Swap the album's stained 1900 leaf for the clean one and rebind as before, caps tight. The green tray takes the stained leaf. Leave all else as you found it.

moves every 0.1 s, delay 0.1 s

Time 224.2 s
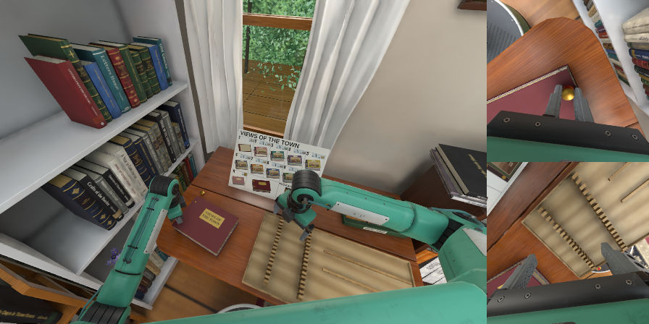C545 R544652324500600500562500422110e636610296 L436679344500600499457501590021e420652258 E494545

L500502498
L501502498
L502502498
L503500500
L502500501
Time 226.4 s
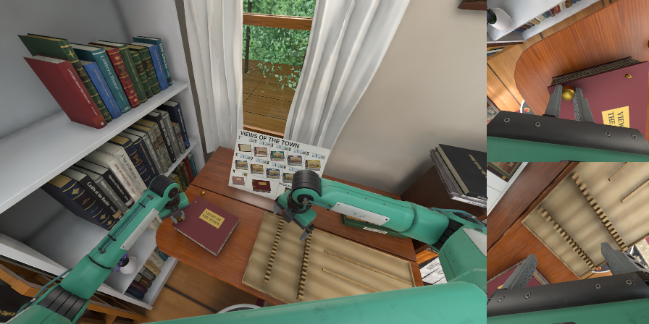C545 R544651324500600500562500422110e636610296 L437680344500600500588500547020e395639264 E494545

L500500500500554500500
L499500500500555500500
L499500500500555500500
L499500500500547500511
L499500500500509500500
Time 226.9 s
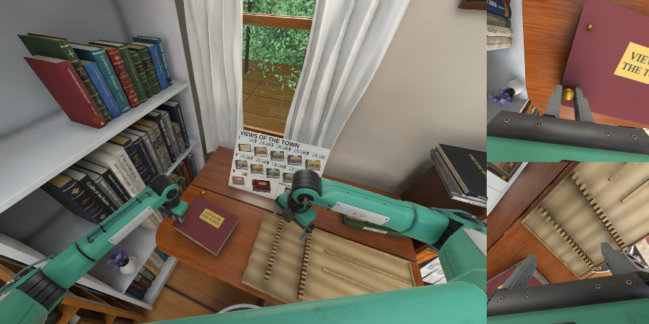C545 R544651324500600500562500422110e636610296 L437680344500600500587500450020e385629270 E494545

L502500499500468500500
L503500498500447500500
L503500499500443501500
L502501499500444501500
L502501499500443501500
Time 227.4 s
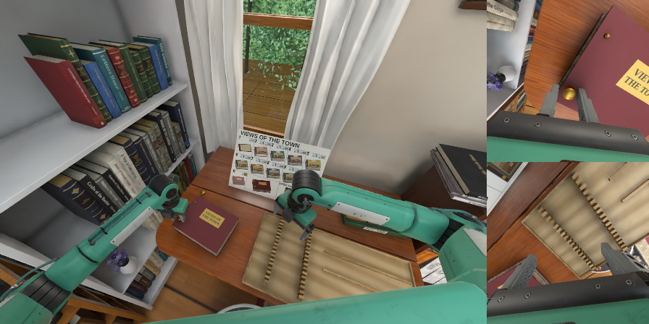C545 R544651324500600500562500422110e636610296 L437679344500600500600500494031e389633267 E494545

L501500499500444501500
L502500499500444501500
L502500499500444501500e517515486
L502501499500444501500
L501501500501444501500
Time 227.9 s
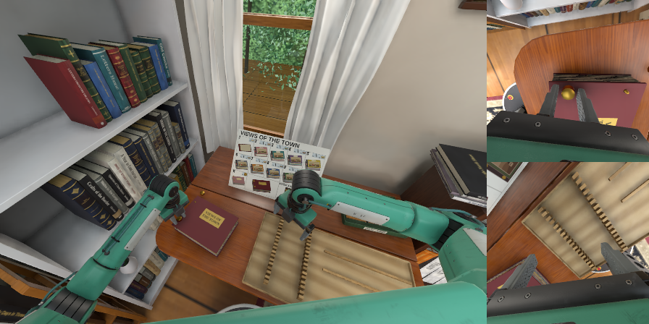C545 R544651324500600500562500422110e636610296 L437679344500600499555500583031e402643262 E494545

L502500500501443501500
L502500499500443501500
L502500499500451501469e523510492
L501501500500490501500
L501500499500532500500
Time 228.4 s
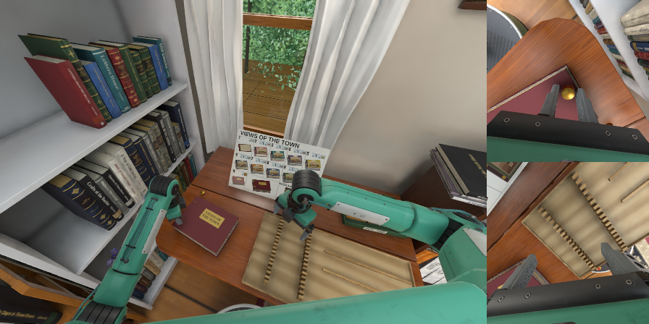C545 R544651324500600500562500422110e636610296 L437679344500600500459501591021e419652258 E494545

L500500499500553500500
L500500499500558500500
L500500500500559500500e455478505
L500500500500558500500
L500500500500558500500
